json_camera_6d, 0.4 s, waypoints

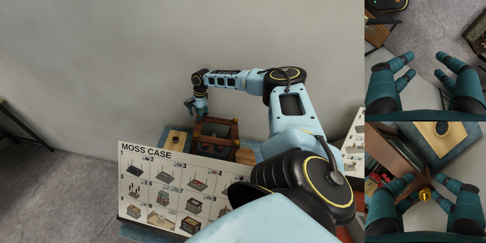R 84 -33 744, 0 71 70, -59 -57 58, 35, tips 18 -26 131, 19 26 131, -19 18 131, -19 -19 131. L -552 303 263, 0 71 70, -84 38 -39, 36, tips 19 26 131, 19 -26 131, -19 -26 131, -19 26 131. Base. Head -39 44. Camera 698, 0 -72 -70
{"right": {"position": [0.084, -0.033, 0.744], "rotation": [-0.809, 0.413, -0.418, -0.587, -0.567, 0.577], "gripper": 0.035, "thumb": [0.018, -0.026, 0.131], "index": [0.019, 0.026, 0.131], "middle": [-0.019, 0.018, 0.131], "ring": [-0.019, -0.019, 0.131]}, "left": {"position": [-0.552, 0.303, 0.263], "rotation": [0.546, 0.588, -0.597, -0.838, 0.380, -0.392], "gripper": 0.036, "thumb": [0.019, 0.026, 0.131], "index": [0.019, -0.026, 0.131], "middle": [-0.019, -0.026, 0.131], "ring": [-0.019, 0.026, 0.131]}, "base": [0.000, 0.000, 0.000], "head": [-0.675, 0.769]}

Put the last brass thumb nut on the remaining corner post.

{"right": {"position": [0.080, -0.039, 0.752], "rotation": [-0.999, 0.026, -0.022, -0.033, -0.699, 0.714], "gripper": 0.035, "thumb": [0.018, -0.026, 0.131], "index": [0.019, 0.026, 0.131], "middle": [-0.019, 0.005, 0.127], "ring": [-0.019, -0.005, 0.126]}, "left": {"position": [-0.552, 0.302, 0.263], "rotation": [0.546, 0.587, -0.598, -0.838, 0.381, -0.391], "gripper": 0.036, "thumb": [0.019, 0.026, 0.131], "index": [0.019, -0.026, 0.131], "middle": [-0.019, -0.026, 0.131], "ring": [-0.019, 0.025, 0.131]}, "base": [0.000, 0.000, 0.000], "head": [-0.674, 0.769]}
